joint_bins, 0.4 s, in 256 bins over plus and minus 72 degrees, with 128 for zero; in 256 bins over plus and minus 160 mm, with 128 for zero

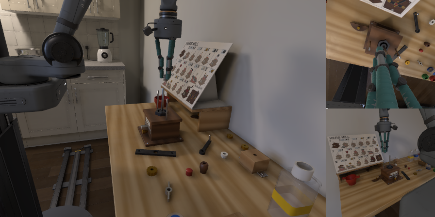R joints 25 -27 16 97 -22 79 -82, 547 -50 246, 1 1 -100, 88 -47 1, 20. Torso joints 775. Base. Camera 303 -732 381, 31 88 -36, 95 -31 4

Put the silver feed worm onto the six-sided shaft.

132 130 126 130 128 129 125 0 128 128 128 128
